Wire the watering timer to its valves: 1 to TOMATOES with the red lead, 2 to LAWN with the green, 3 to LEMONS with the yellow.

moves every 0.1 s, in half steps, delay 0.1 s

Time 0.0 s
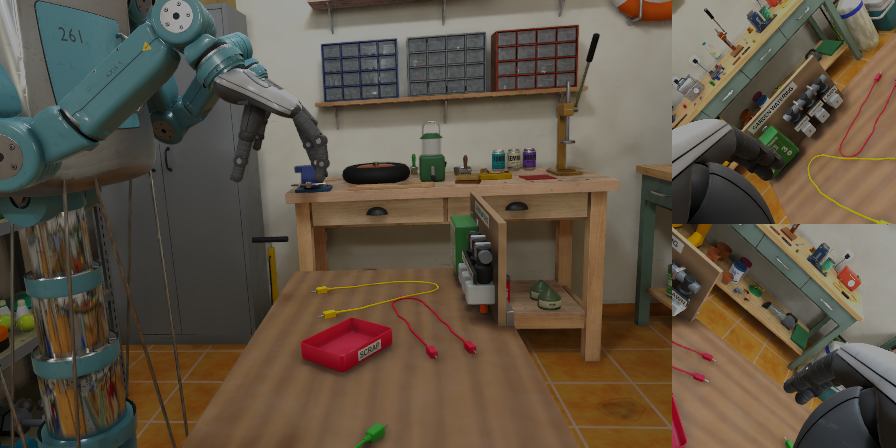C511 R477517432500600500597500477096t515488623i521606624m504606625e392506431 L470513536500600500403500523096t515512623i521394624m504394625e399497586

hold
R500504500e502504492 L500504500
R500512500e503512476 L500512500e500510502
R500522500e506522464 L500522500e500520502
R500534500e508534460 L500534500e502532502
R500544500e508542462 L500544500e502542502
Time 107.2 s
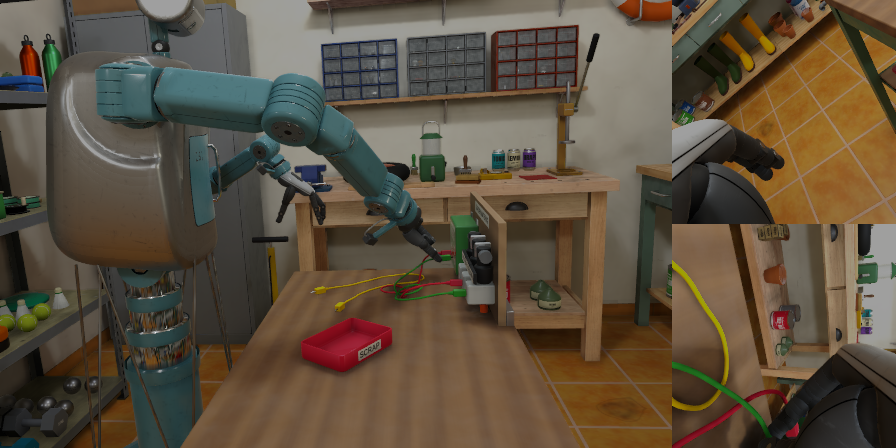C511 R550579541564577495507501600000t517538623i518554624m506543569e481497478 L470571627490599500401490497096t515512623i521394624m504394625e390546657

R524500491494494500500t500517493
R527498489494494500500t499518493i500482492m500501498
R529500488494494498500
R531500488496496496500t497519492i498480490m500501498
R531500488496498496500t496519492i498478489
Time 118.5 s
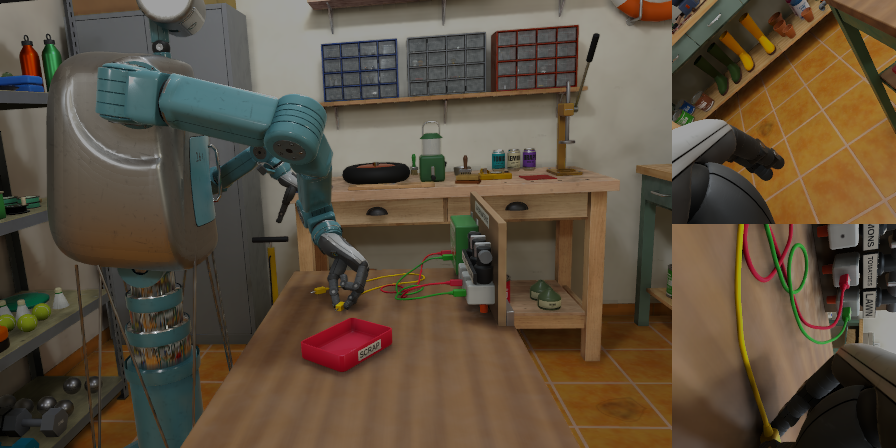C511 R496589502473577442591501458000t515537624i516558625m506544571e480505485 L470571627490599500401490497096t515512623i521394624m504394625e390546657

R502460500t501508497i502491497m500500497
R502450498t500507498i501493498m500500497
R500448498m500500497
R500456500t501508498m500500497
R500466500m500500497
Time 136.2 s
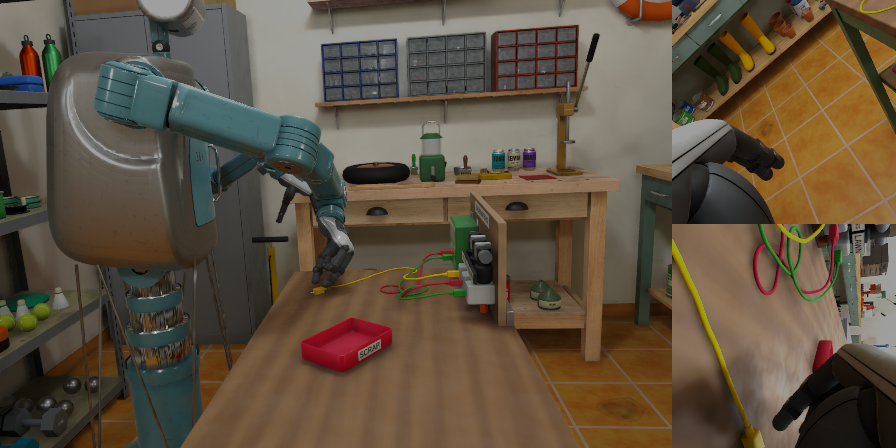C511 R486586528448577462559500419012t515528624i515566625m506543574e477514506 L470571627490599500401490497096t515512623i521394624m504394625e390546657

hold
hold
hold
Rt500505500i500496500
R500502500
Rt500505500i500496500
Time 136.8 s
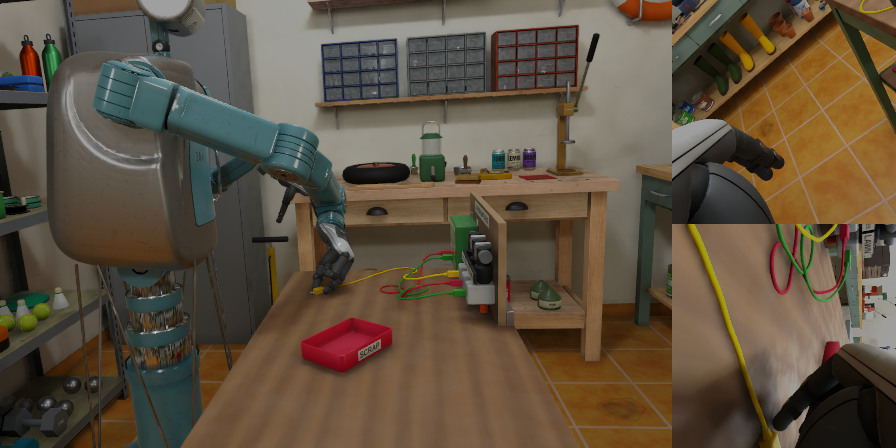C511 R486589528449577462560500420012t515528624i515565625m506543574e476516507 L470571627490599500401490497096t515512623i521394624m504394625e390546657

Rt501505500i501495500
hold
Rt501505500i501494500
Rt501505500i501494500
Rt500501500i500496500
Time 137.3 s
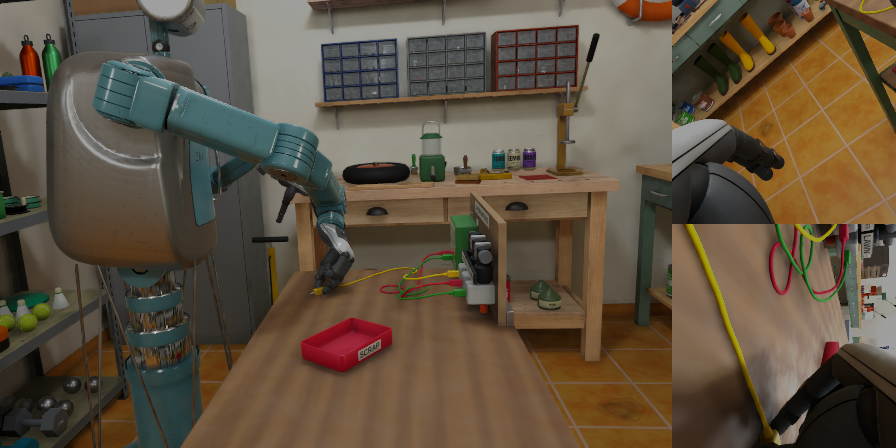C511 R486589528449577461560499420002t515535625i516561626m506543574e476516507 L470571627490599500401490497096t515512623i521394624m504394625e390546657

Rt501506498i502492497m500500499
Rt501512495i502486494m500500497
Rt502517493i503482492
Ri503483493m500500497
R498498500t502517494m500500497
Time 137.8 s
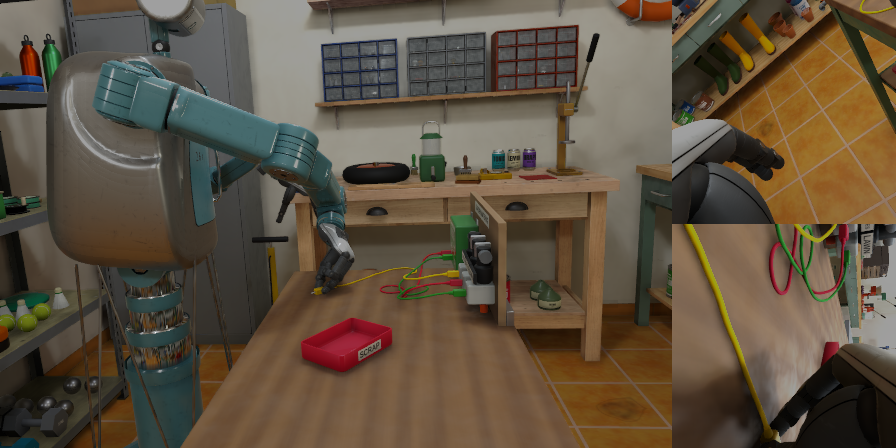C511 R486589528449577461560499420000t515536624i516558626m506543573e476516507 L470571627490599500401490497096t515512623i521394624m504394625e390546657

R498490500m500500497
R500476500t501514496i502485495m500500497e510478495
R502462500t501509497i502490497m500500497e516460497
R500452500t501507498i501492498m500500497e520452497
R500448500m500500497e518450495
